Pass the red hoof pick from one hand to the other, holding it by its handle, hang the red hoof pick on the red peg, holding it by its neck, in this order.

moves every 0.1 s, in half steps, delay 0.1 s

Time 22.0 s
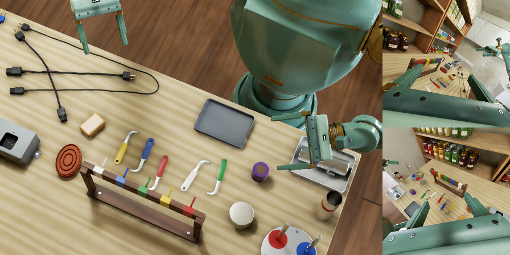C566 R455807436527559424409491460084e457804541 L559828386401507489488470595110e684841397

R512544438477476486500
R515546444470482484496
R514550456469492482500
R513556467471502483496
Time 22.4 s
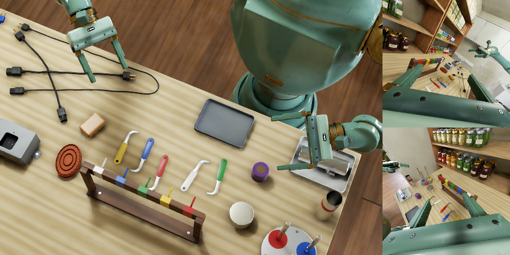C566 R457817423543541420414491449076e455803536 L559828386401507489488470594110e684841397

R510564481474512483500
R508572493477520483495
R507582502480526483500
R511590509484528485496
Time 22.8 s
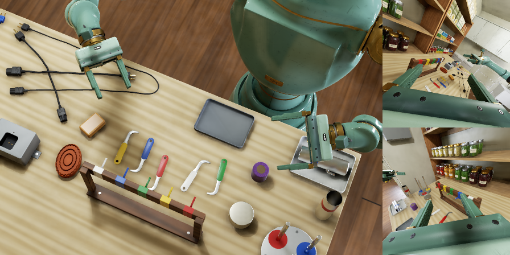C566 R459833421536523410408495462067e456820541 L559828386401507489488470594110e684841397

R519594510487530485500e527588537
R526592509490530485496
R534586502491530487500
R540576491491530487495
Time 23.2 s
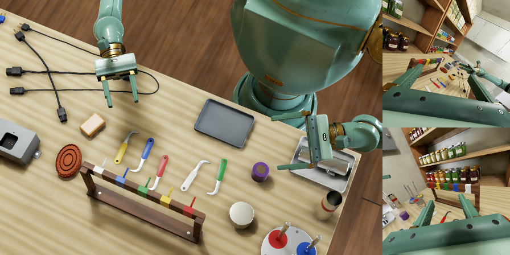C566 R464853422517512402401502483059e462838547 L559828386401507489488470595110e684841397

R544572480497530487500
R544572472505530490496
R541574464516528494500 L500500500
R534578462526526499496e480524432
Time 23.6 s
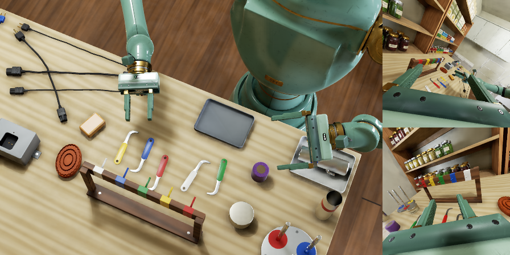C566 R474869416497514401401510505050e462847540 L559828386401507489488470595110e684841397

R528580465534522502500
R530580468538518501497
R533572468540514500500
R535566467540510500496
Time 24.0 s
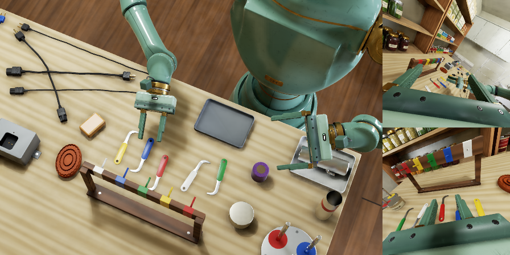C566 R480885408483538409402506521043e462857525 L559828386401507489488470595110e684841397

R533556468538508498500
R532548469537508497497
R526538475533508495500
R518528479524506497500
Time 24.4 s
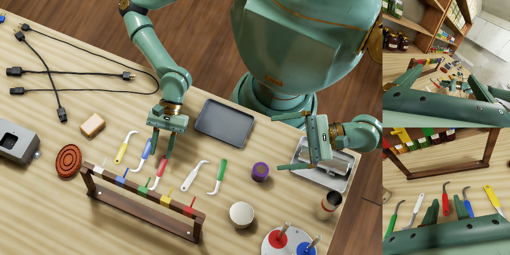C566 R487896401479561423404501527036e466865508 L559828386401507489488470594110e684841397

R511516485514504498500
R503506495507502499500
R500500500
hold
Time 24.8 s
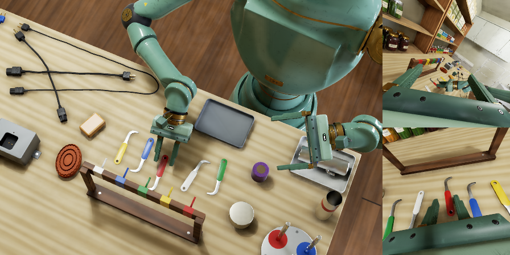C566 R488898399478566428404500529036e467866503 L559828386401507489488470594110e684841397

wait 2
R499502498
R496504495
R495504494498500501497
R496504493497500500497
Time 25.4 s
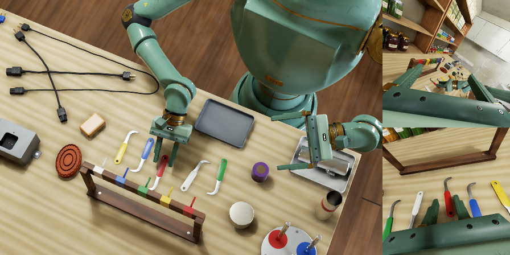C566 R488899398478566428404500529034e467866503 L559828386401507489488470594110e684841397

R496508495
R497508497
R499508498
R500508500
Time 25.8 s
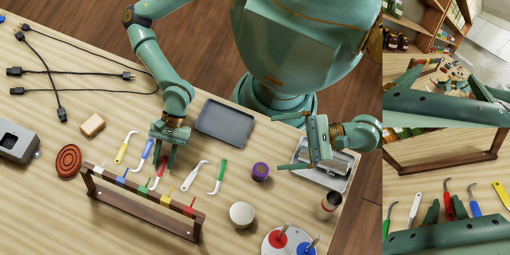C566 R487901397478565427404500529033e468867503 L559828386401507489488470595110e684841397

R500508500
R500508500
R500508500
R501508502
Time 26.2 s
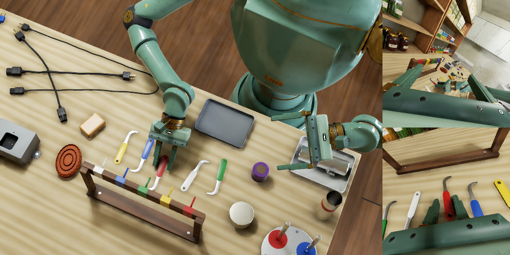C566 R487903397478565427404500529033e468867503 L559828386401507489488470594110e684841397

R501506502
R500500500
hold
hold
hold
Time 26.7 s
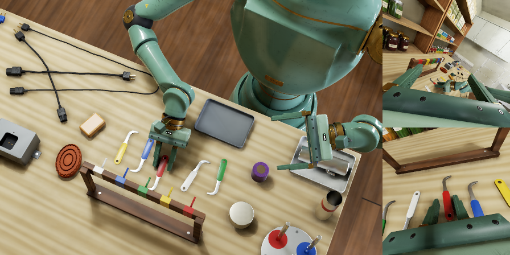C566 R487903397478565427404500529033e468867503 L559828386401507489488470595110e684841397

hold
hold
R501500502500500500491
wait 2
R501498502
R501498502502500499476
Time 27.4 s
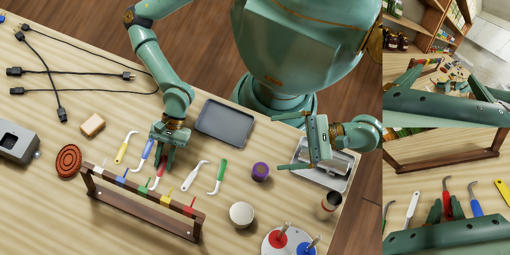C566 R487903397478565427404500529024e468867503 L559828386401507489488470595110e684841397

hold
hold
hold
R501482504 L497504503497500497497
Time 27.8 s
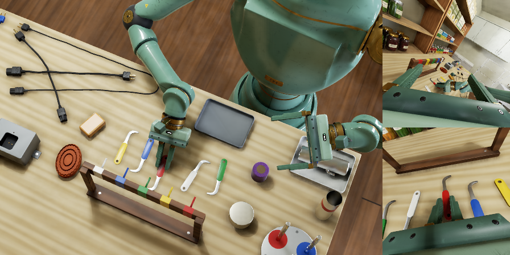C566 R487903397478565428404500529018e468867503 L559828386401507489488470594110e684841397

R505462509 L495510507495500494492
R512440514503504495500 L492516509491500489500
R519428515508508488500 L491522511488500486491
R529434509516514476500 L488528513484500485500
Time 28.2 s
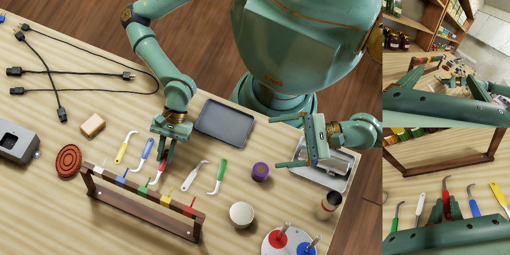C566 R489892400479568430405504532018e466864501 L557832387402514489486477596093e682842396

R537448502521518466500 L485534516481500482491
R541458498524520460500 L483538515480500477500
R543464497524522458500 L482540516480500477490
R544466496524524458500 L482540519479500476500
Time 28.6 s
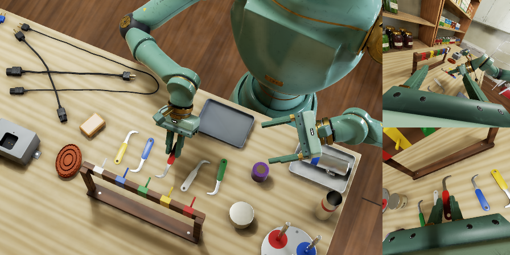C566 R498882400491583444415523548018e467862489 L553840391405526486484493598074e675845393

R544466496524524458500 L483542520479500476490
R544466496525522459500 L483540517479500476500
R546464497525522459500 L482540516479500476491
R546464497524522458500 L481540514479500476500
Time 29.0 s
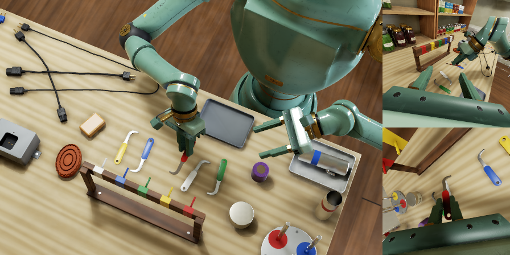C566 R507875399509591460434536566018e468855477 L549849394410540481484512598055e666848389

R543464497524522458500 L478542514480500477492
R544462496524522458500 L472542511483500480500
R544460496522522459500 L468540506485500483496e444528496
R544460496522522459500 L466536501489500488500
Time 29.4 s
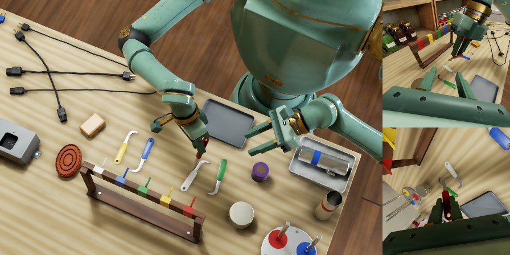C566 R517867398532591473459539582018e468849471 L543858396417550475487527595043e654853386

R544460496522522459500 L465532496493500492500
R541464496522520462500 L468526494496500495500
R536468495519516467500e509502486 L475520493497500497497
R526474496513512475500 L482512495
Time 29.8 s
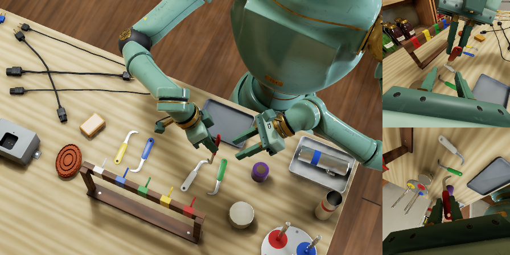C566 R525859397553582481482533593018e469846467 L536864395419552473488531594040e646857387

R517484498508510485500 L487506498
R508490501503506492500 L493502498
hold
hold
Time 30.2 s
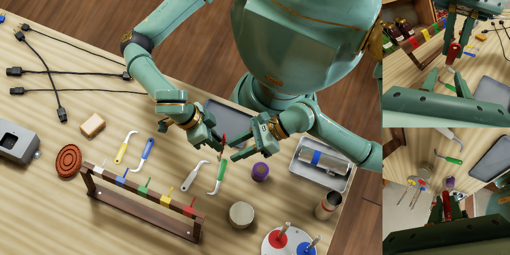C566 R528857396559579481489531594018e470847467 L535865394419552473488531594040e645857387

R500500500
hold
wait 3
L489508499500498503496
L476516497501496504490
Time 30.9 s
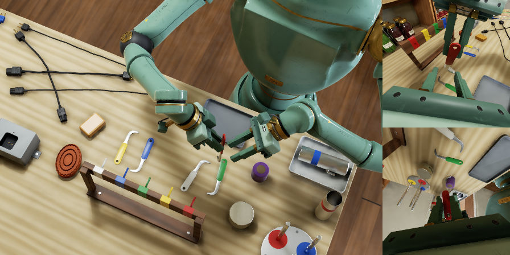C566 R528857396559579481489531594018e470847467 L534866394419552472488531594036e644858387

L469520495503496503500
L469518495503498503496
L473516494
L481512493
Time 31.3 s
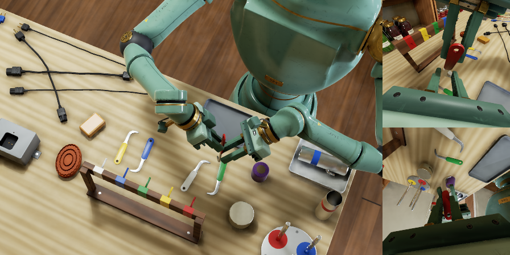C566 R527857396559579481489531594018e470847467 L527870393418551472485529594026e639861389

L489506496
hold
hold
L501498502500500500474
hold
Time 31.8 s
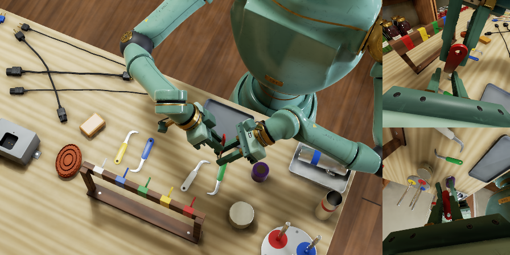C566 R528857396559579481489531594018e470847467 L526871392418551472485529594026e638862389

hold
hold
hold
hold
hold
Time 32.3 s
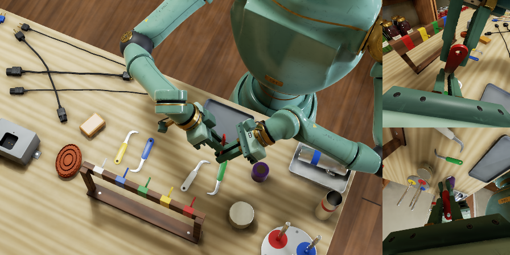C566 R527857396559579481489531594018e470847467 L526871392418551472485529595009e638861389

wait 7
R500498500500500500532
hold
hold
R501500502 L501498502
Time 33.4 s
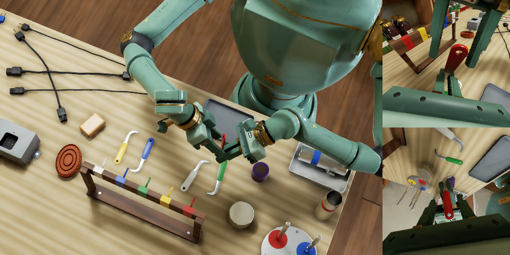C566 R527857396559579481489531594050e470847466 L526871392418551472485529595009e638862389

R497494503500500500507 L510494505
R490484506 L524484509
R477468510500500500512 L529480506503490500500
R467456513 L521484500508476501500
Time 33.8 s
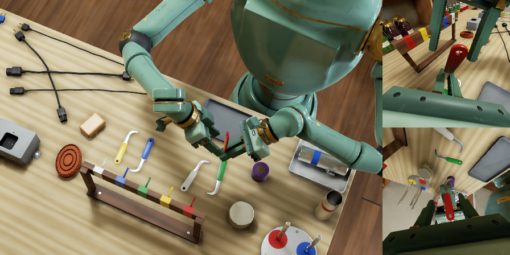C566 R525854397559579481489531594069e468844467 L530868393419551470483528594009e641861389

R454446517500500500511 L502496490514462501500
R443442520 L482508479517452501500e429540531
R442442522500500500507 L468514472518448500500e412544540
R449450521 L464520471518446500500
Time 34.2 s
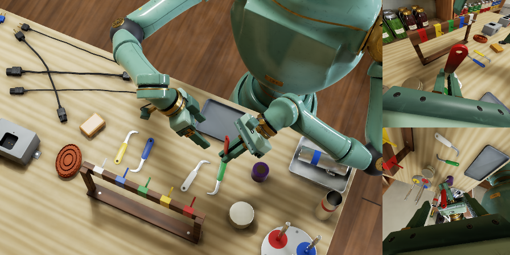C566 R514842401559579481489531594087e462835472 L527869390431555453454517587009e628868394

R459462517500498500503 L465520472518446500500
R472474511 L466520474518446500500
R484484506 L466518474520446501500
L468520475520446501500
